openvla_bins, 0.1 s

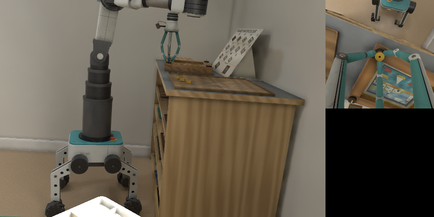R 34 -268 1755, -8 97 23, 10 -23 97, 19, tips 0 -17 199, 14 8 199, -13 7 199. Base. Camera 1016, 8 -97 -23

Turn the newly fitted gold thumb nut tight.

129 128 128 124 169 138 6 128 128 128 128 128 128 128 128 128 128 128 128
